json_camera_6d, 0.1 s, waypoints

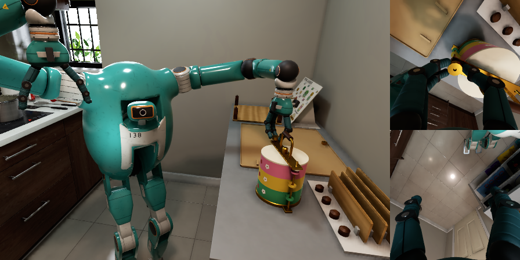R -360 -77 623, -3 93 36, 82 -18 54, 126, tips 0 -75 146, 12 74 147, -12 74 147. L 301 22 883, -3 93 36, 41 33 -85, 21, tips 0 21 145, 12 -16 146, -12 -18 146. Base. Camera 519, 3 -93 -36
{"right": {"position": [-0.360, -0.077, 0.623], "rotation": [-0.566, -0.314, 0.762, 0.824, -0.181, 0.537], "gripper": 0.126, "thumb": [0.000, -0.075, 0.146], "index": [0.012, 0.074, 0.147], "middle": [-0.012, 0.074, 0.147]}, "left": {"position": [0.301, 0.022, 0.883], "rotation": [0.911, -0.122, 0.394, 0.411, 0.335, -0.848], "gripper": 0.021, "thumb": [0.000, 0.021, 0.145], "index": [0.012, -0.016, 0.146], "middle": [-0.012, -0.018, 0.146]}, "base": [0.000, 0.000, 0.000]}

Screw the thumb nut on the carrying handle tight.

{"right": {"position": [-0.361, -0.077, 0.623], "rotation": [-0.566, -0.310, 0.764, 0.824, -0.187, 0.535], "gripper": 0.126, "thumb": [0.000, -0.075, 0.146], "index": [0.012, 0.074, 0.147], "middle": [-0.012, 0.074, 0.147]}, "left": {"position": [0.301, 0.021, 0.882], "rotation": [0.613, -0.267, 0.744, 0.789, 0.244, -0.563], "gripper": 0.026, "thumb": [0.000, 0.023, 0.145], "index": [0.012, -0.020, 0.146], "middle": [-0.012, -0.020, 0.146]}, "base": [0.000, -0.001, 0.000]}
